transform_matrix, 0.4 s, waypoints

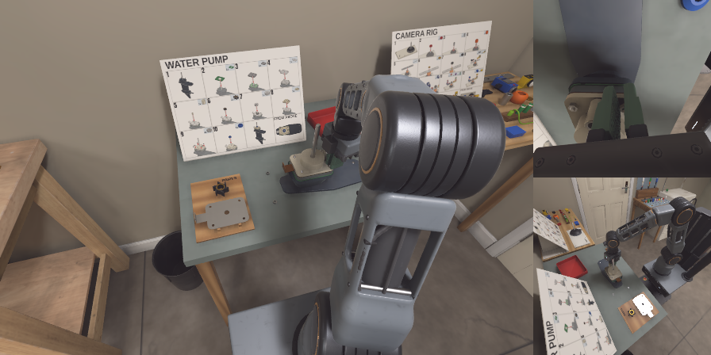R 449 -155 96, 2 3 -100, -98 -21 -2, 9. Base. Head -14 49. Camera 16 147 590, 64 -16 -75, -25 -97 0
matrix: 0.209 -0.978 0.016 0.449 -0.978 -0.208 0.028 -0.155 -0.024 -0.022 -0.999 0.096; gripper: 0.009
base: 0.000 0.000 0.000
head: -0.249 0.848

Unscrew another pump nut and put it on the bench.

matrix: 0.236 -0.972 0.022 0.449 -0.971 -0.235 0.029 -0.156 -0.023 -0.028 -0.999 0.095; gripper: 0.024
